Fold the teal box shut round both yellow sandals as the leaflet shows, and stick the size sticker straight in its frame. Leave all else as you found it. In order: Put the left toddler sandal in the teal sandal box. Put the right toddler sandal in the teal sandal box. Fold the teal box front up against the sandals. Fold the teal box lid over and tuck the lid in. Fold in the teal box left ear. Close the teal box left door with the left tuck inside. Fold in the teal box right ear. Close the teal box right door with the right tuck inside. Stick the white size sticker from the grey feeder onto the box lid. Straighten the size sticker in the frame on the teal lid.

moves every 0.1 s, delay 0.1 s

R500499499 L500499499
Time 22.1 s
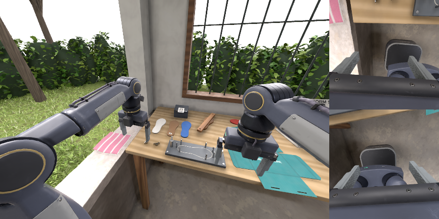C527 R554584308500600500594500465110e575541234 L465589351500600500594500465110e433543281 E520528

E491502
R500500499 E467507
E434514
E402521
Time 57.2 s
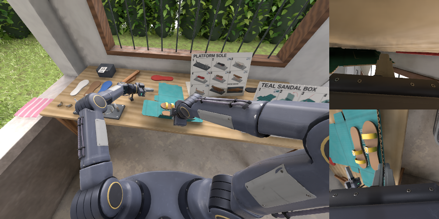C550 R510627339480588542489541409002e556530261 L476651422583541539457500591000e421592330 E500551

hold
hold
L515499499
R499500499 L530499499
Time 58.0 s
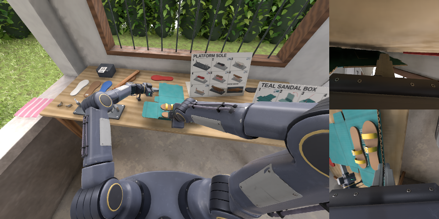C550 R508633339488588546491545411002e545529261 L491651422582541539457500590000e428591331 E500551

R492517496505499493500 L502499499
R493517496504499493500
R493517496504499493500
R493516497504498493540 L500499499
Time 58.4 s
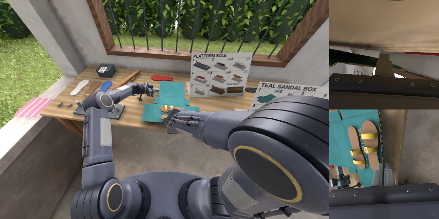C550 R505640338498585552495552415002e525532259 L492651422583541539458500591000e428591331 E500551

R495510496502498495540
R498503496500498498540e490503497
R501501496500498500540e497501498
R501502496500499501528e498501499
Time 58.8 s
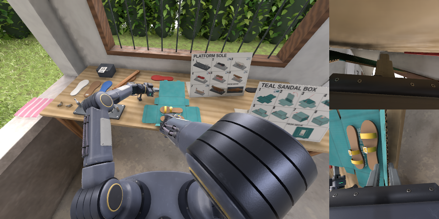C550 R503643337501584554498554416032e516534256 L492651422583541539458500591000e428591331 E500551

R501502495
R501499494
R503484488499499501500
R507471484498498503491
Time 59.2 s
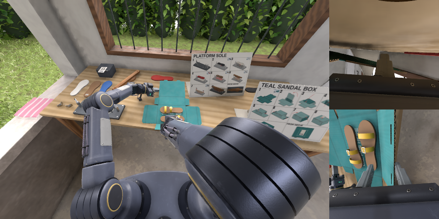C550 R504641334500584553499553416046e521533253 L492651422583541539457500591000e428591331 E500551

R515476492495497506500
R524487503492496510484 L501499499
R528494510491495512500
R528495511491494512484e559504520
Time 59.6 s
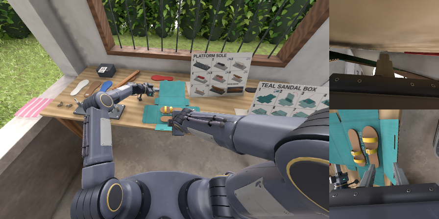C550 R512634334485588544497544410030e550529258 L492651422582541539457500590000e428591331 E500551

R527495513492495513500e539506515
R525497516492496514494e526506516
R522500520492498514500
R519502523493500515496
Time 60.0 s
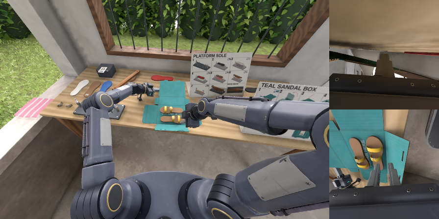C550 R524633342462587530493530405013e563531265 L492651422582541539457500590000e428591331 E500551

R515504527494503515500
R512507529494505515496
R510509531494506516500
R508509532494506516500
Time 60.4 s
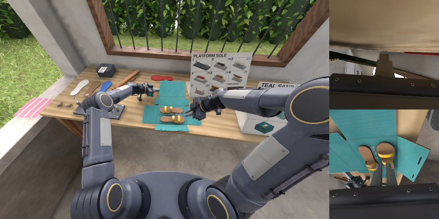C550 R529636354446580527482520404008e565536280 L492651422582541539457500590000e428591331 E500551

R507509533495507516500
R508509533495508516492
R508509532495507515500
R508509531495507515500
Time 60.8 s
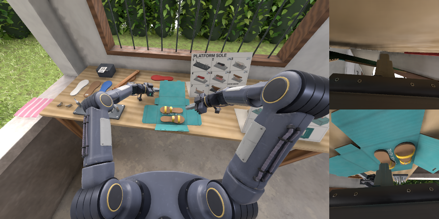C550 R532640369431567527469506405000e568546297 L492651422582541539457500590000e428591331 E500551

R505506521496505510500
R502502507499502504500
hold
hold
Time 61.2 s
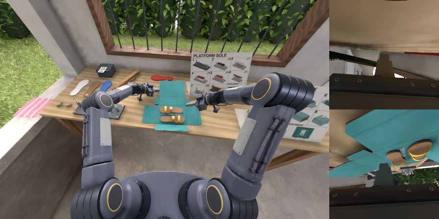C550 R534642374426561528465500407000e570551302 L492651422582541539457500590000e428591331 E500551

R494512503500502499500
R488524507500504500500
R489526506500504500500
R496521502
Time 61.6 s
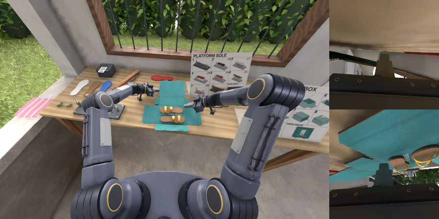C550 R530650376427561531461500408000e570555306 L492651422582541539457500590000e428591331 E500551

R498517500
R499516499 L501496499
R501511499 L507486502499505503500
L514474504497510506500
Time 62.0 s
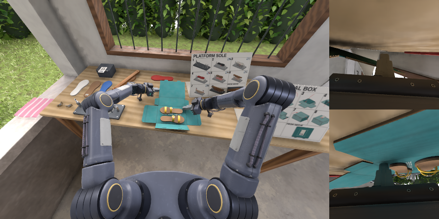C550 R530654378427560532460501408000e571558310 L493649423583543536460500592000e430590332 E500551

L513467498497510507500
L508463490498509506500
L504461484499509505500
L502461479499509504500
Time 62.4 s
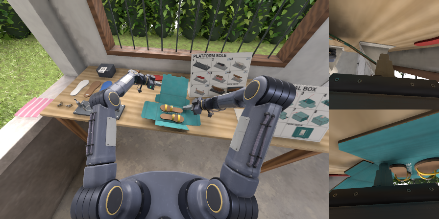C550 R530654378426559532460501408000e571558310 L496634419583552522474500597000e437584331 E500551

L501466474499509504500
L501469470499510505500
L501471465499511506500
L501475462499510506500
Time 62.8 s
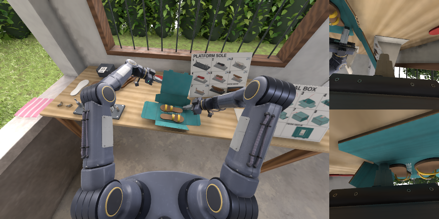C550 R530654378426559532460501408000e572558310 L496621407581558510488499599000e436572325 E500551

L502480460499509506500
L502485460499508506500
L502490459499507506500
L502495457499506506500
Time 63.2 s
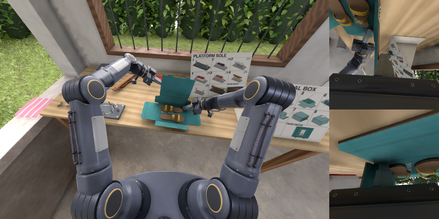C550 R530654378426559532460501408000e571558310 L497614389576565500500499600000e435558315 E500551

L502499460500505507500
L503502462500504509500
L504504467499502509500
L505505470499501509500
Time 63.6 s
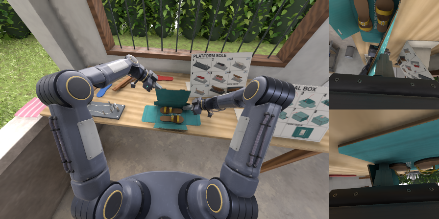C550 R530654378426560532460501408000e571558310 L498615373568573497505499600000e435547304 E500551

L505507474500501510500
L506508476500501511500
L507511478500500512500
L508513480500500513500
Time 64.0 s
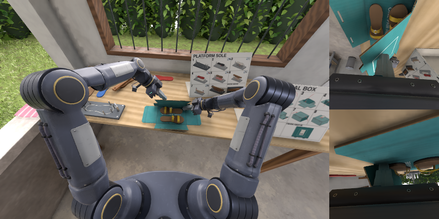C550 R530654378426559532460500408000e572558310 L500619362553585497506499600000e438542297 E500551

L510515481500500514500
L511516483500500514500
L511517485500500515500
L512518487500500517500
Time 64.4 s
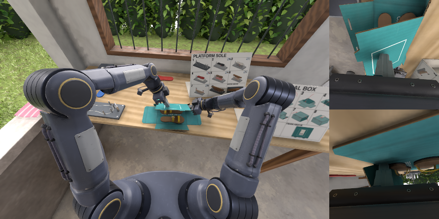C550 R530654378426559532460500408000e572558310 L504625355536593498506500600000e447540294 E500551

L513519490501500517500
L512518491501500516524
L509513490501500511500
L506507489502500506540
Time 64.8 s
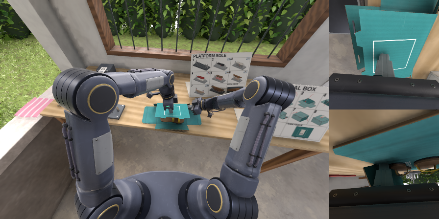C550 R530654378426559532460500408000e571558310 L508632351514599500506499600000e459540293 E500551

L503505488503500503540
L503504487503500502540
L503504487502500501540
L503505487502500501540
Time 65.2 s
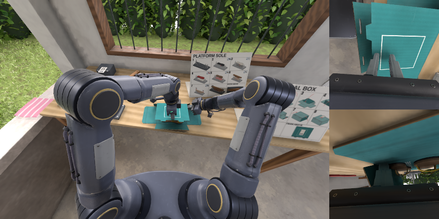C550 R530654378426559532460500408000e571558310 L510634346510599504507496600036e461539289 E500551

L503506488504499502540
L503508490506500501540
L502511493508500501537
L501514495510500500529
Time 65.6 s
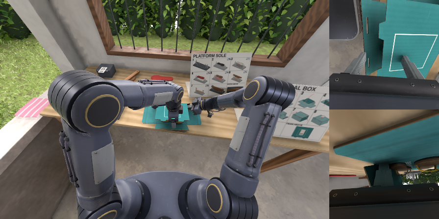C550 R530654378426560532460501408000e571558310 L511638341508599513506487599094e463537284 E500551

L501517496513500500500
L500517498514500500500
L500511498508500500500
hold
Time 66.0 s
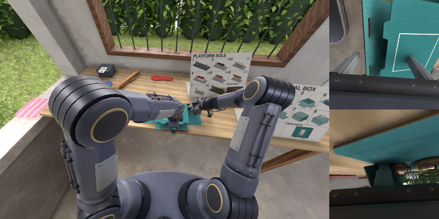C550 R530654378426560532460500408000e571558310 L511644340509595530506470595109e468536278 E500551

L500501500500500500500
hold
hold
L499498503495500500487
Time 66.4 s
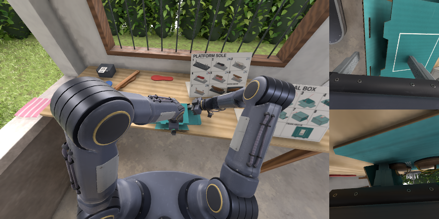C550 R530654378426560532460501408000e571558310 L511644340508595530506469595109e469536278 E500551

L499496507491500500476
L500496509490500500500
L500496507490500500480
L500496508491499500500
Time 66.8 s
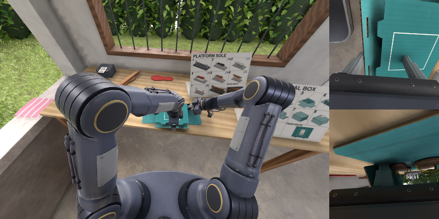C550 R530654378426560532460501408000e571558310 L511642343508599515506484599079e466538285 E500551

L499497508493499500496
L500497508494500500500
L500497509496500500500
L500497509498500500500
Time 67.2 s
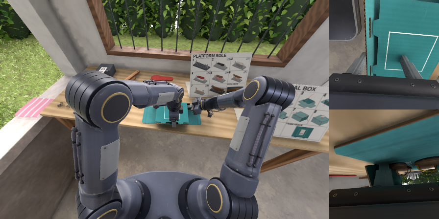C550 R530654378427560532460501408000e571558310 L511640346507599508505492600075e466540290 E500551

L500498509499500500495
L500498509
L500499508499500500496
L500499508
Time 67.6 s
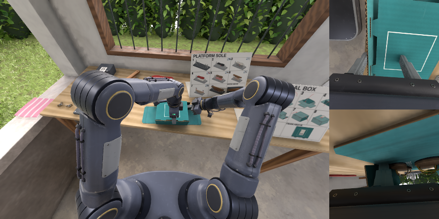C550 R530654378427560532460501408000e571558310 L512639350507600506505493600067e466542292 E500551

L500500508499500500497
L500499509
L500499508
hold
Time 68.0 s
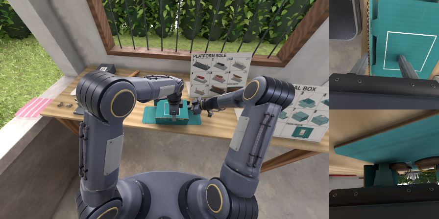C550 R530654378426560532460501408000e571558310 L512639353507600505506495600065e467543294 E500551

L499500503
hold
L499500501
hold
L499498501
L499497502
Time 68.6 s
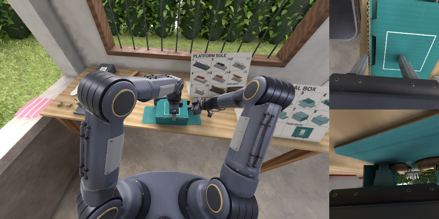C550 R530654378426560532460501408000e571558310 L512639353507600505506495600065e467543295 E500551

L500497502
hold
hold
L500497502
hold
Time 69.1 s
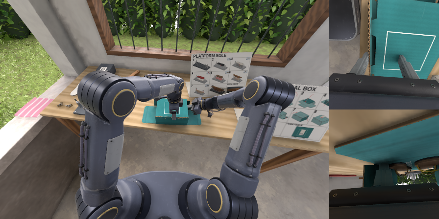C550 R530654378426560532460501408000e571558310 L512638353507600505506495600065e467543295 E500551

hold
hold
L500499501500500499495
hold
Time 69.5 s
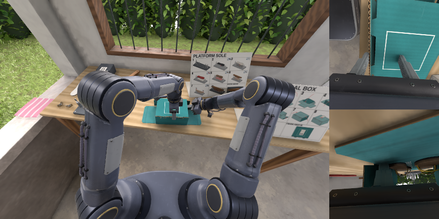C550 R530654378426560532460501408000e571558310 L512637354507600505506495600065e467543295 E500551

hold
hold
hold
hold
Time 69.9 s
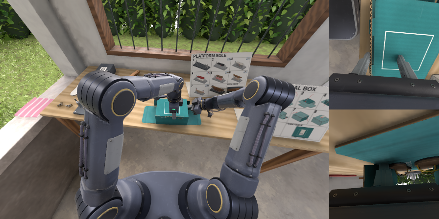C550 R530654378426560532460501408000e571558310 L512637354507600505506495600060e466543295 E500551

hold
hold
L500501499
L499502498500500500494
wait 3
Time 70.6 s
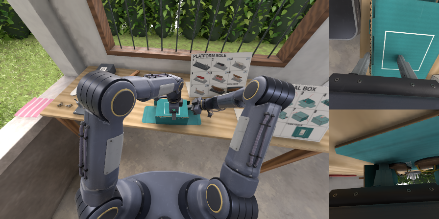C550 R530654378426560532460501408000e571558310 L512638353507600505506495600060e466543295 E500551

hold
hold
hold
hold
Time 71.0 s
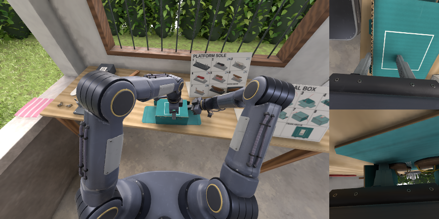C550 R530654378426560532460501408000e571558310 L512638353507600505506495600055e466543295 E500551

R511490496498501496500 L499499499501499500506
R521470495497502495500 L499494498501500500504
R517453494497503493500 L498481498501502500500
R510450491496503489500 L496470500501505499493
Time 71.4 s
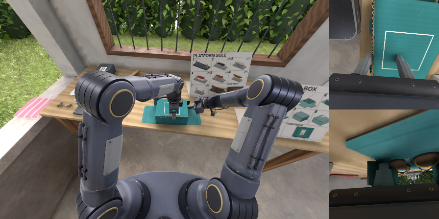C550 R535646376430564532458500409000e569550301 L511636352507600505506494600061e465541292 E500551

R503456491497502488500 L491478507502511498500
R498466494499499490500 L487493513503516497494
R495479497503493492500 L486501517504517497500
R493489499508488495500 L486502517504518497495
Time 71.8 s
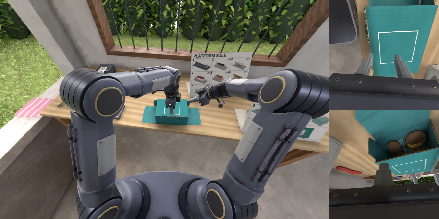C550 R537629374441575531458504409000e564541291 L508629357511599507524490597048e459541294 E500551

R492497499510485497500 L487502517504519497500
R491499500511484497500 L487502516504518496494
R491499501511484497500 L487503515505518496500
R491499501511484497500 L486503516505518497495
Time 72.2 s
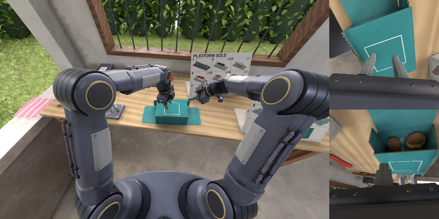C550 R533628374439574528480520404000e565542292 L502630365519598509549483586037e451543298 E500551

R492500500510485498500 L486502516504518497500
R492499500510484498500 L486502516504518497494
R492499500510484497500e498503507 L486502515504518497500
R492499500511484497500 L487502515504518497495
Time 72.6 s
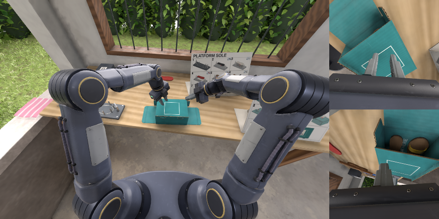C550 R530627374435572524504535407000e566543294 L496631372526596509569475568026e445546303 E500551

R491500500511485498500 L487502515504518497500
R492500500511484498500 L486502516504519497494
R492499500510484497500 L486502516504518496500
R492499500510485497500 L486502515504518496495
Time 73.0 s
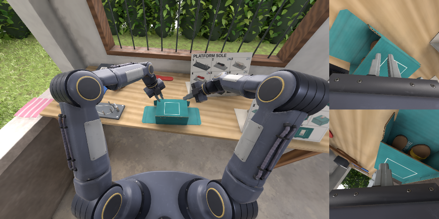C550 R526628375433571520528549418000e566545296 L491632379533594506584468544015e438552309 E500551

R492499500511485498500 L486502515505518497500
R492500500511484498500 L487502515505518497500
R492500499510484497500 L487502515504518497500
R492499500510484497500 L486503515504518497491
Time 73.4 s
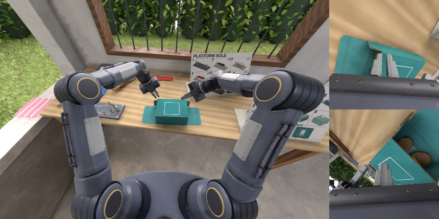C550 R523628375431571515547560435000e567547298 L485633386539592502591462518009e434559315 E500551

R493499500511484497500 L488509512504516497500
R493500500511484498500 L491519508503513498500
R493500500510485498500 L494533502502507499500
R493500500510485497500 L497541498501503500500
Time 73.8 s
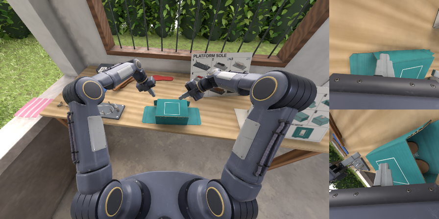C550 R520628375431572510563566459000e567548301 L480640391542591498591458496000e431567321 E500551

R492499500511484497500 L499527497
R492500500511484498500 L500508498500500500500
R494502500509487498500
R496506499507489498500
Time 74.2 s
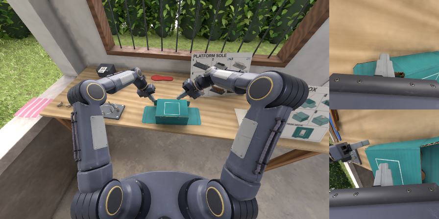C550 R517628376432573506572568486000e566550303 L480649391542591497590458494000e431569322 E500551

R497511499504493499500
R499516499
R500519499501500500500
R500519499
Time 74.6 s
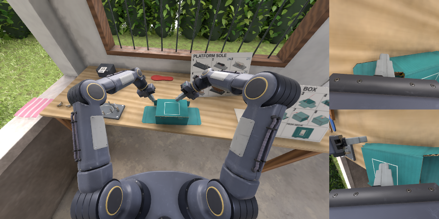C550 R516634376433574504574567496000e566553306 L480649391542591497591458495000e431569322 E500551

R500511499
L500500499
R500507499
hold
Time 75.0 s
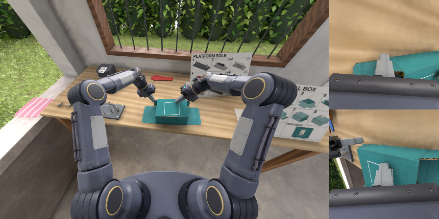C550 R516636376432574504573568496000e567554307 L480649391542591497591458495000e431570323 E500551

L500500499
L500502493500500498500
L500504488500500497500
L502503485500500494500
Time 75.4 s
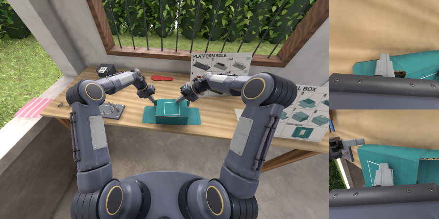C550 R516636376432573504573568496000e567554307 L480651388544590497590456495000e429569322 E500551

L505501485500500491500
L508501485499500490500
L510501484499500490500e482505497
L508501483499501492500
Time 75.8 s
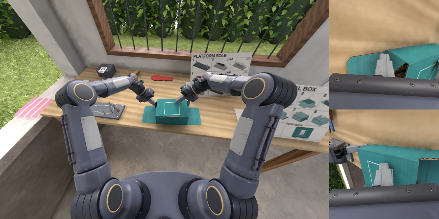C550 R516636376432573504573568496000e567554307 L483651382558582497581442495000e421569319 E500551

L505500484499501493500
L508499489499500493500
L512500495499500492500
L514500501500501494500
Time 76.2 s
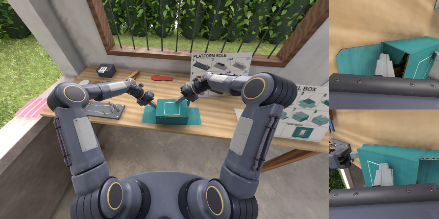C550 R516636376432573504573568496000e567554307 L486651378565576496576435496000e416570319 E500551

L513500505
L510500509
L507500509
L504499506
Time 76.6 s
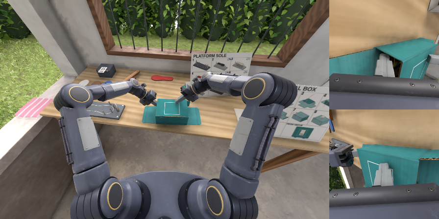C550 R516636376432573504573568496000e567554307 L490652381567574496574433495000e419573321 E500551

L500499501
L492498492500499501500
L483497483500499502510
L474493484501500505506
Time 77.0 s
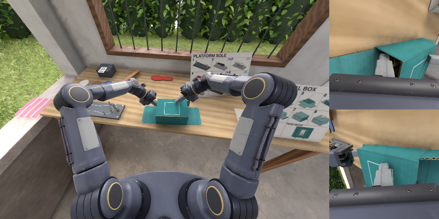C550 R516636376432573504573568496000e567554307 L487651378566575496575434496000e417570319 E500551

L471492488500500509512
L475496490500500513500
L482501490501501516515
L485503491501500517500
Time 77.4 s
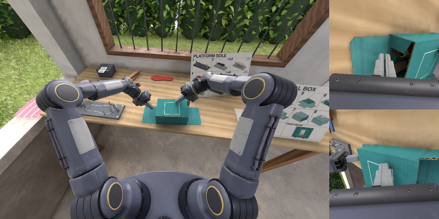C550 R516636376432573504573568496000e567554307 L476649374551586497586449495009e418561313 E500551

L486504491500500517523
L486504490500500517500
L486503491501500517510
L486503491501500517500
